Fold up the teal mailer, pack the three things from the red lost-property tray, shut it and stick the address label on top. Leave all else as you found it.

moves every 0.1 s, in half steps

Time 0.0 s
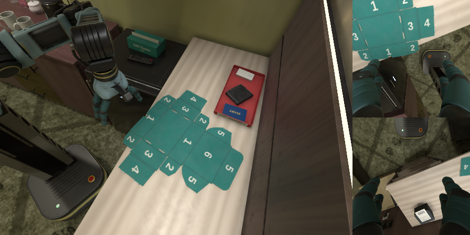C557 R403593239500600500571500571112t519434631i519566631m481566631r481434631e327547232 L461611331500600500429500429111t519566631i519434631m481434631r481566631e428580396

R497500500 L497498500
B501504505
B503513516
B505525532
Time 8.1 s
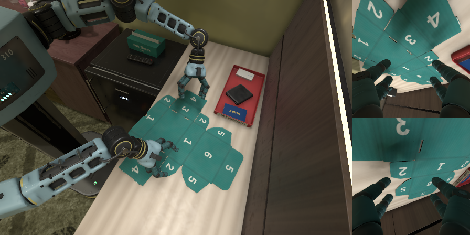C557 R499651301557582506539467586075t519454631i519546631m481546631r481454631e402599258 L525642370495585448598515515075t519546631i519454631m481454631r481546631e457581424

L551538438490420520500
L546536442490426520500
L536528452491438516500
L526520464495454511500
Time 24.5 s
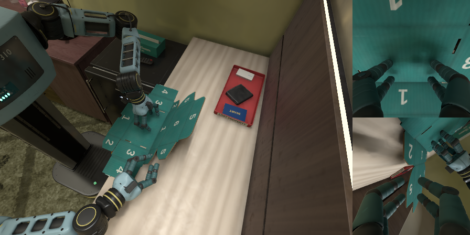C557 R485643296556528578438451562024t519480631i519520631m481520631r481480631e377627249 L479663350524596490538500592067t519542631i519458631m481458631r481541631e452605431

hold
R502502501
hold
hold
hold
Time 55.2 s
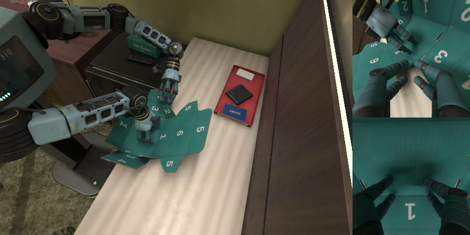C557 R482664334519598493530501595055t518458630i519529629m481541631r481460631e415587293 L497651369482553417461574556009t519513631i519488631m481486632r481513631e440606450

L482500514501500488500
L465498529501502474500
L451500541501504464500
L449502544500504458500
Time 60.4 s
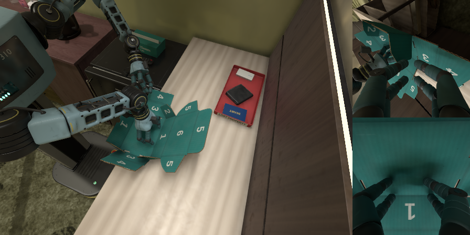C557 R482664335519598493530501595055t518458630i519529629m481541631r481460631e415587293 L473650380530549418544569558009t519513631i519487631m481487631r481513631e411581471

R494518491 L488516506493490510500t500496501i500505500m500506500r500495500
R491518481 L475532514483480520500t500496501i500506500r500494500
R487518474 L464542519477474525500t500495500m500506500r500494500
R483520468 L459542520476472527500t500494500i500506500m500506500r500494500
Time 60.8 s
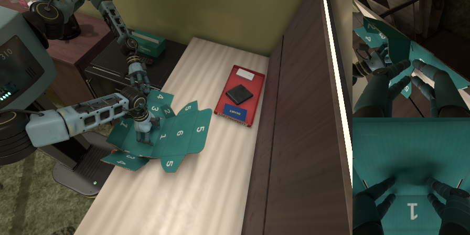C557 R482664333519598494530500595055t518462630i519534629m481541631r481460631e415586290 L470653382532547418535575556002t519509632i519491631m481491632r481509631e408584472

R483520466 L458544517476470527500t500492497i500510496m500510496r500490496
R482520463 L460546515477470528500t500484492i500523487m500524487r500477487
R485520462 L465552514476470530500t500482490i500525484m500526484r500475484
R487520464 L471560514476472530500t500488494i500518490m500518490r500482490e498530499
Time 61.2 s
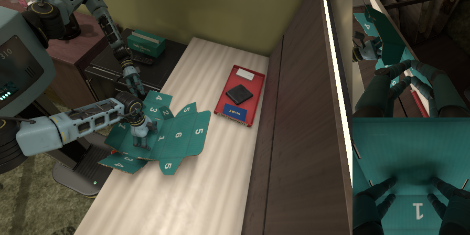C557 R479664328519598494530500595064t518464630i519544630m481541631r481460631e414584284 L463661386541539418510588547000t519505631i519495631m481495631r481505631e402589473

R488520465 L480570510475472529500t500496498i500508496m500508496r500493496e530528492
R489520467 L490576507477472528500t500498499i500504498m500504498r500496498e563522484
R493520475 L500572507481474523500t500498499i500504498r500496498e581518476
L505562506486478520500t500498499m500504498r500496498e581514472
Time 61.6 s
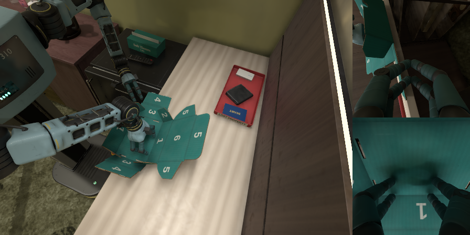C557 R477664323519598494530500595066t518463630i519545630m481541631r481460631e413583280 L461673387548534419488594533000t519506631i519493631m481494631r481507631e411593471

L505540503
L502520501i500504498
hold
Lm500504498
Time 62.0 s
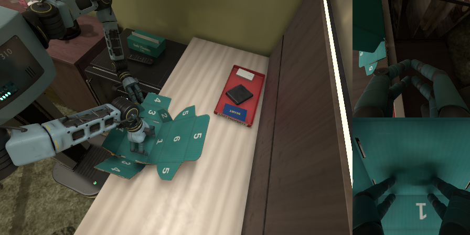C557 R477664323519598494530500595066t518462630i519545630m481541631r481460631e413583279 L461679388551534421482594529000t519506631i519493631m481494631r481507631e418595468

L501500498r500496498
L504500498t500498499
L519502494
L535504488
L539496491499504502500m500503498
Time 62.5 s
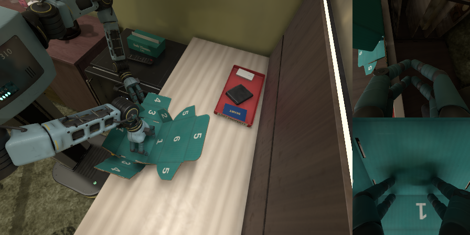C557 R477664323519598494530500595066t518462630i519545630m481541631r481460631e413583279 L463679388551534421482594529000t519506631i519493631m481494631r481507631e420595467

L531484498497510500500
L521464508498516499500
L518444516497522498500e457482523
L520430520497528498500e456476520
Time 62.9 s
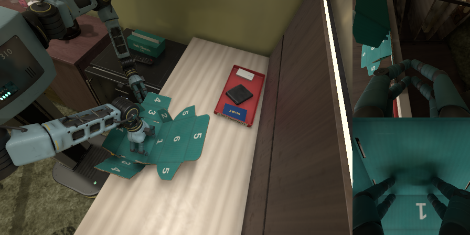C557 R477664323519598494530500595066t518462630i519545630m481541631r481460631e413583279 L468673388544532416485595528000t519506631i519493631m481494631r481507631e416594469

L522426518497532498500r500497498e471476514
L527434504497534498500t500498499
L531442490500536500500i500503498
L537452475506530502500
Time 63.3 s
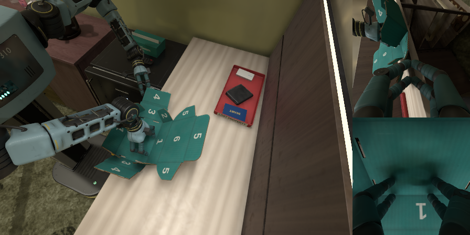C557 R477664323519598494530500595066t518462630i519544630m481541631r481460631e413582279 L472661390528530409492595529000t519506631i519493631m481494630r481507630e413590470

L537460465512522504500
L522464452515514503500
L506468440515510503500t500498499
L489478426516510502500
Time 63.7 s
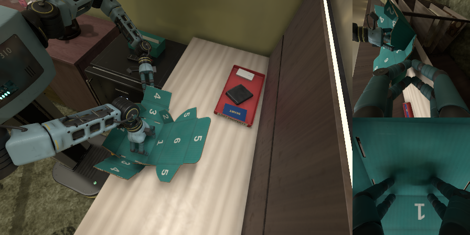C557 R477664323519598494530500595065t518462630i519543630m481541631r481460631e413582279 L476655384516538409494593537000t519507631i519494630m481494630r481507630e416590469

R496520495 L483490417516510502500
L480494414518512503500t500499499
L482494416518512503500
L479494416520514502500
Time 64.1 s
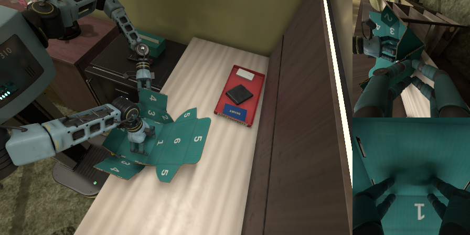C557 R477664323519598494530500595065t518462630i519543630m481541631r481460631e413582279 L473654370509547412495588547000t519507631i519494630m481494630r481507630e422591466

L478496418523514502500t500498499
L478500428520510502500
L483502441514504500500
L488502462
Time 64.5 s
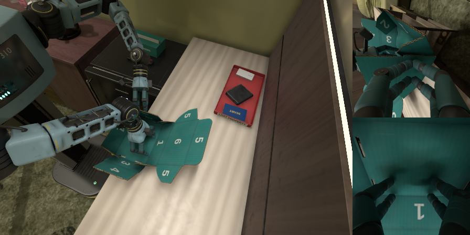C557 R477664323519598494530500595065t518461630i519542630m481541631r481460631e413582279 L470654358503557418498582557000t519508631i519497629m481494630r481507630e430593462

L494500481t500497499i500499501
L501500508497498500500t500488494i500514492m500517490r500483491
L510500531492498501500t500478487i500527481m500530479r500470480
L515502558486494500500t500474484i500533474m500535472r500465473
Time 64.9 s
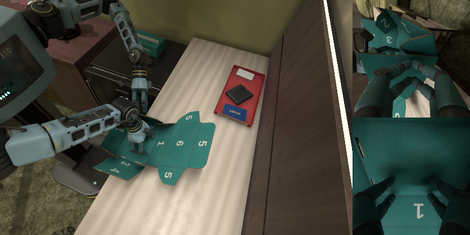C557 R477664323519598494529500596065t518460630i519542630m481541631r481460631e413582279 L470653357503557418498582557000t519507630i519496629m481495630r481506630e430593462

L521502574481490499500r500465473
L519502580481488499500i500533475m500535473
L513502575484488498500t500500502i500498503m500499502r500500502
L507502562
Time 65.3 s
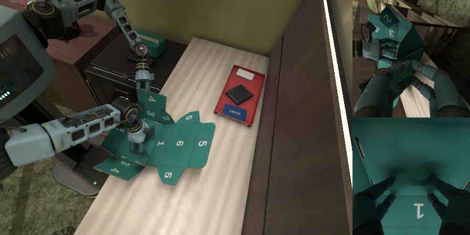C557 R477664323519598494529500596065t518460630i519542630m481541631r481460631e413582279 L473653369508549413496587548000t519506629i519496629m481496630r481505629e421591467

L502502546496494499500t500500501i500499501m500500501r500500501
L500500527t500496498i500507497m500508497r500493497
Li500506497m500507497r500494497
hold
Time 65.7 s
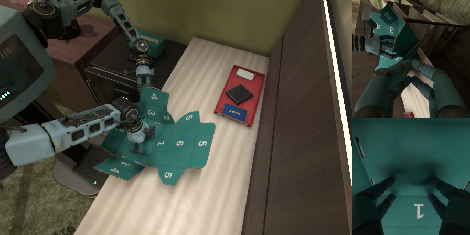C557 R477664323519598494529500596065t518461630i519542630m481541631r481460631e413582279 L473654377511546412494589545000t519507631i519494631m481494632r481506631e418589469

Li500505498
hold
Lt500497499
Li500504498
L500500497
Lm500505497
Lt500497498r500495497
L500500497
Lt500498499m500505498r500496498
Lt500498499
L500500497
L497494508504502498500t500500499i500501499m500502499r500498499
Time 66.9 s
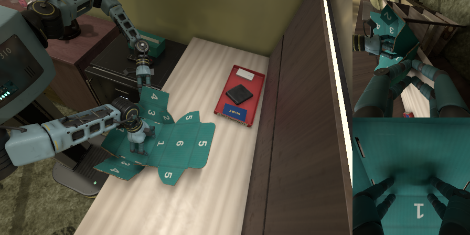C557 R477664323519598494529500596065t518460630i519542630m481541631r481460631e413582279 L473654377511546412494589545000t519507631i519494631m481494631r481507631e418589469

L494484525514506498500t500508500i500492500m500493500r500507500
L494464540526512499500t500517501i500482501m500482501r500517501
L497442542537516497500t500518501i500480501m500480500r500520500
L504420532544518497500t500512500r500515500e477486508
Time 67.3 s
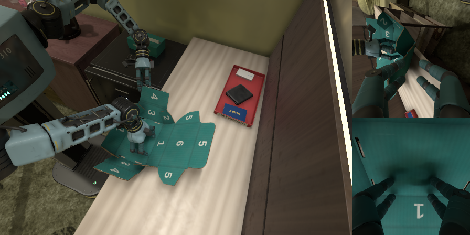C557 R477664323519598494529500596065t518460630i519542630m481541631r481460631e413582279 L472647384506559419500581559029t519524632i519479631m481478632r481522631e413586470

L512406518550520496500
L520404502552520496500m500497500r500502500
L526408487553520494500i500499500
L531426470552518493500
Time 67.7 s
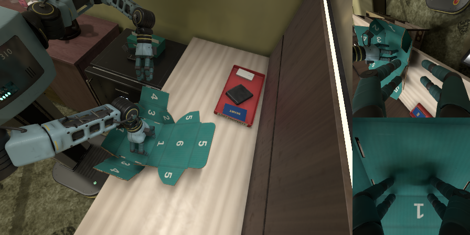C557 R477664323519598494529500596065t518460630i519542630m481541631r481460631e413583279 L475631385500580441510559580037t519527631i519474631m481473631r481526631e417586469

L534446456549518493500t500499500m500501500
L534468438548518495500i500501500r500499500
L537486421548518495500
L536508408546518494500
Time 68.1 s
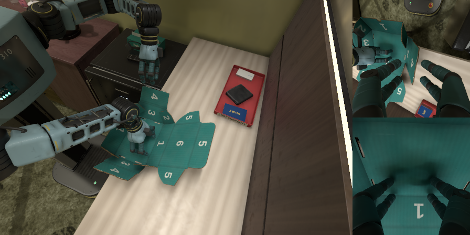C557 R477664323519598494529500596065t518460630i519542630m481541631r481460631e413582279 L481626375497594466521534592035t519526631i519474631m481474631r481526631e437590456

L533532398545518493500
L529552400539516493500
L523562409533514494500
L517558424525510496500e543506405
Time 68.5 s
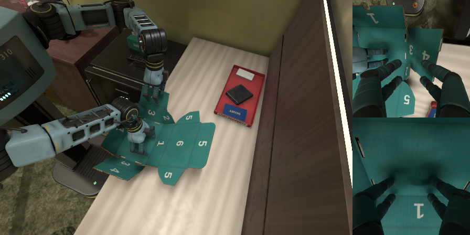C557 R477664323519598494529500596065t518460630i519542630m481541631r481460631e413582279 L487635360497599489530512595035t519526631i519474631m481474631r481525631e453593435

L512548442517508497500
L507534463511504498500
L502518480
hold
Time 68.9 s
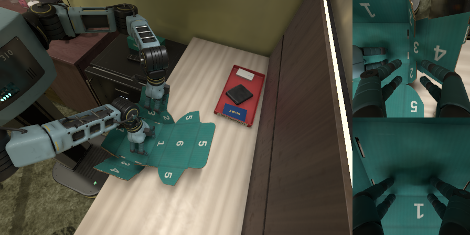C557 R477664323519598494529500596065t518460630i519542630m481541631r481460631e412583279 L488641354498600495533505594035t519526631i519474631m481474631r481525631e457594425

hold
hold
L502522501
L505542503
L506556502
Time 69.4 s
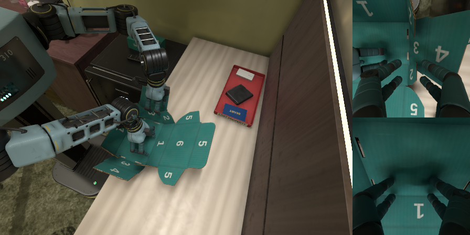C557 R477664323519598494529500596065t518460630i519542630m481541631r481460631e412583279 L488644354498600495532505594035t519526631i519474631m481474631r481525631e456595425

L508552499
L505536496
hold
hold
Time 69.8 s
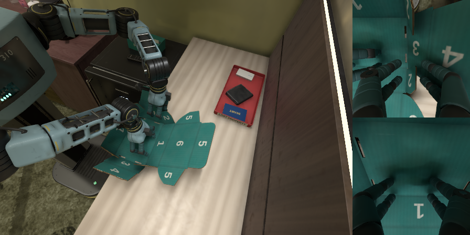C557 R477664323519598494529500596065t518460630i519542630m481541631r481460631e412583279 L489651354498600495533505594035t519526631i519474631m481474631r481525631e456598425

hold
hold
Lm500508501r500493501
Lm500515496r500485496
Lm500515496r500485496
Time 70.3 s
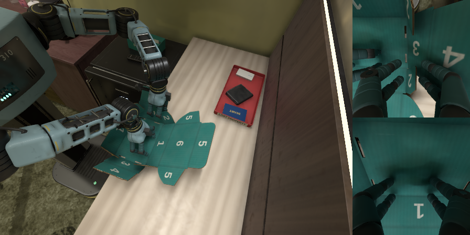C557 R477664323519598494529500596065t518460630i519542630m481541631r481460631e413583279 L489651354498600495533505594035t519526631i519474631m481477632r481523632e456598425

Lm500515495r500485495
Lm500514494r500486494
Lm500513495r500487495
Lm500513493r500487493
Lm500513493r500487493
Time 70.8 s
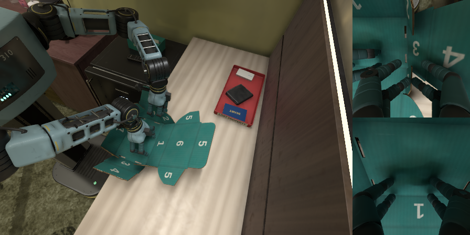C557 R477664323519598494529500596065t518460630i519542630m481541631r481460631e412583279 L489651354498600495533505594035t519526631i519474631m481493627r481507627e456598425

hold
Lr500487493
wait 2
R498494496t501512500i500481499m500482498r500517498
R497470498t501522497i500466494m500467493r500532493
R488460499t501531493i500453486m500456485r500544485e492468487
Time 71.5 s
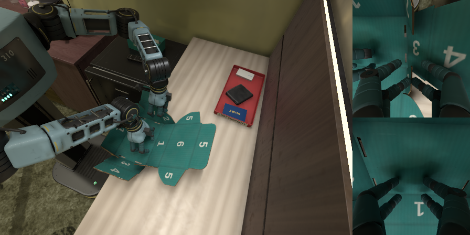C557 R477662322519598494530500595030t518475629i519522628m481520629r481479629e412582278 L490651354498600495533505594035t519526631i519474631m481493627r481507627e456598425

R474460506499500494500t500496501i500505501m500507501r500494501e492462487
R453468511497500493500e488460482
R447476512497500493500e487464481
R463484508m500513502r500487502e491476489
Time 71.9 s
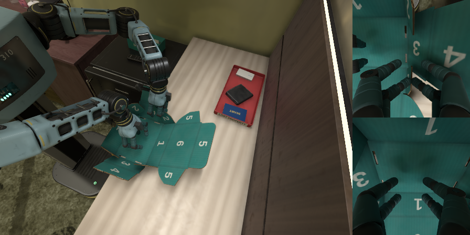C557 R470656324523597493530500596047t518468631i519531630m481531631r481470631e410575275 L490651354498600495533505594035t519526631i519474631m481493627r481507627e456597425

R482494502i500505501
hold
R496500499
hold
hold
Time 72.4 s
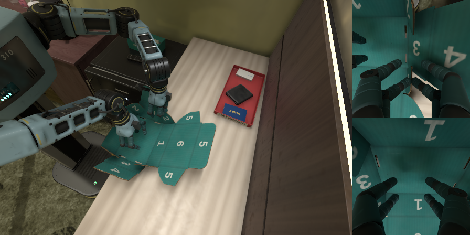C557 R469656324523597493530500595051t518467631i519534631m481533631r481467631e410573275 L490651354498600495533505594035t519526631i519474631m481493627r481507627e456597425

R496498499
R491496499
R480492500500502497500 L500500500
R451478507499502492500
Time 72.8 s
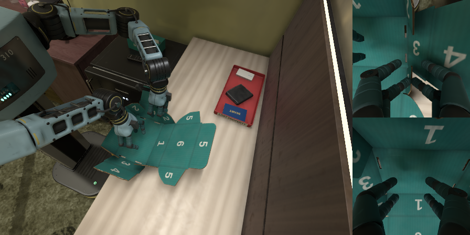C557 R467655324524597492530500595051t518467631i519534631m481533631r481467631e409572274 L490651354498600495533505594035t519526631i519474631m481493627r481507627e456597425

R418464515497502488500
R392456521496502485500e472436485
R381460526495502487500e473438496
R387480527495502487500e482450512
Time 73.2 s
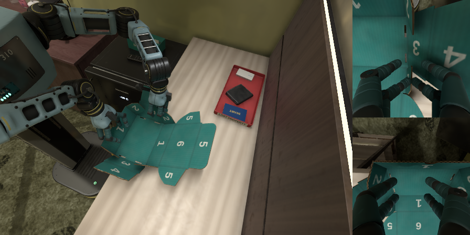C557 R450648328532594490531500595051t518467631i519534631m481534631r481467631e405562272 L490651354498600495533505594035t519526631i519474631m481493627r481507627e456597425

R400500530495502487500
R425518530495502489500
R449528523497502493500
R483534510498500496500
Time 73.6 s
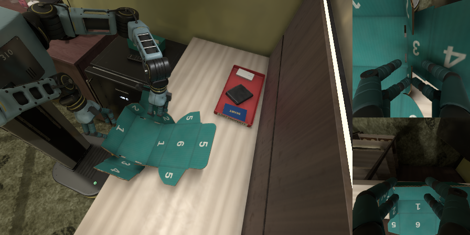C557 R438651333538592487532500595051t518467631i519534631m481534631r481467631e405558276 L490651354498600495533505594035t519526631i519474631m481493627r481507627e456597425

R512536497
R531534488502500501500
R539532483503500507500
R542526483506500519500
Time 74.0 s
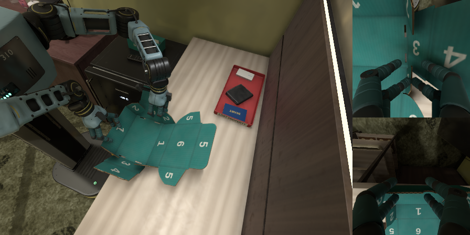C557 R443657331536592488532500595051t518467631i519534631m481534631r481467631e407563277 L490651354498600495533505594035t519526631i519474631m481493627r481507627e456597425

R542522483511500530500
R536520487515500538500
R530520489517500542500
R521520491515500540500
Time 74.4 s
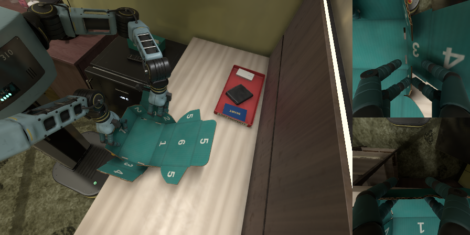C557 R449661329514599495532500595051t518467631i519534631m481534631r481467631e408570273 L490651354498600495533505594035t519526631i519474631m481493627r481507627e456597425

R515520493513500536500e511548498 L498498499
R513514492510500524500 L504498498501498498500
R516512492505500513500i500499500 L512498494
R526510484502498504500 L525500489500498500500
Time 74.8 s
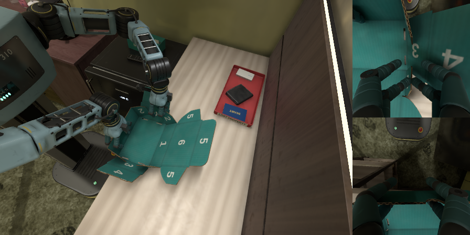C557 R452662328500600500532500595052t518466631i519535631m481534631r481467631e409576272 L491651354499600495532505595035t519526631i519474631m481493627r481507627e456597424

R537508480i500498500r500499501 L536500484500498500500
R547508475498496499500 L543500481500496500500
R553506471498496499500 L547498479
R553506471500496500500 L548498480500494500500
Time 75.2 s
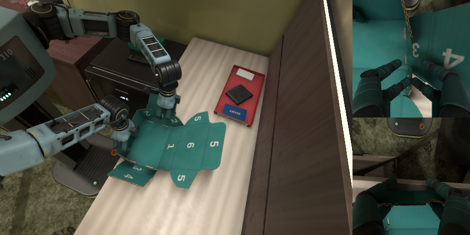C557 R460662324500600500529500596052t518466631i519535631m481534631r481467631e410579273 L499651351498600495530505595035t519526631i519474631m481493627r481507627e458597418

R550508474i500497500 L546498481
R540512479501498508500t501501501 L536498484500496497500
R530514485504498515500 L524498487
R516516492505498521500 L512498494
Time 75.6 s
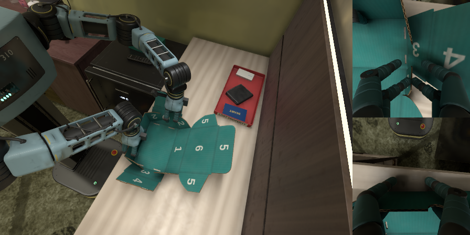C557 R468664321494600502528500596050t519466632i519533631m481534631r481466631e412584276 L505651348498600495528505596035t519526631i519474631m481493627r481507627e459597412

R506518495504500518500
R501518498503500512500r500499500
hold
Rt499500499
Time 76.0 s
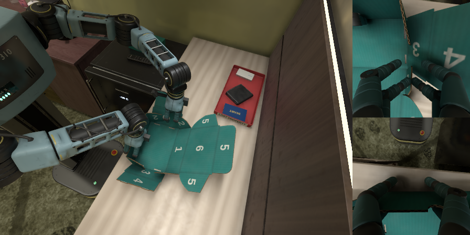C557 R468664321488599504528500596050t519467632i519532631m481533631r481466630e413588280 L506651348499600495528505596035t519526631i519474631m481493627r481507627e459597411

Ri500500501
Rr500500501
Ri500501500
Rm500501501
hold
Rr500501502 L503498500
Rm500501502
hold
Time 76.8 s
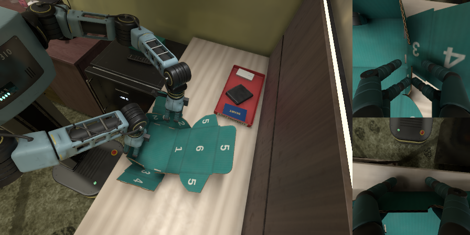C557 R468664321488599504528500596051t518466631i519533631m481533631r481466631e413588280 L506651348499600495528505596035t519526631i519474631m481493627r481507627e459597410

Rr500501502
hold
hold
Rt500501501m500502501 L491500499
L481502499500498500500
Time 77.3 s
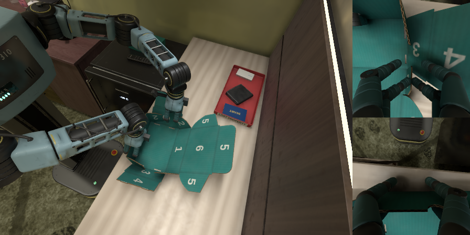C557 R468664321488599503528500596050t518467631i519533631m481533631r481466631e413588280 L505651348499600495528505596035t519526631i519474631m481493627r481507627e459597411

Rr500502502 L476506500500498497500
L474508499499498494500
Ri500501500 L474510499497500493500
Rt501500500r500501501 L474512499497500493500
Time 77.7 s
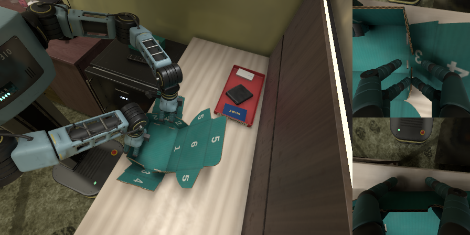C557 R468664321488599503528500596050t518467632i519533631m481533631r481466632e413588280 L501652348502600494527505596035t519526631i519474631m481493627r481507627e458598415

L476514503497500493500
L476516503499500492500
Rt500499499 L479518505499500492500
L480518503497500493500
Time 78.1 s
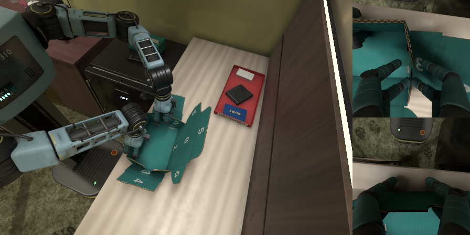C557 R468664321488599503528500596051t519467631i519534631m481533631r481466631e413588280 L497655348508599493528505596035t519526631i519474631m481493627r481507627e457599419

L486512502
hold
Rt499500500
hold
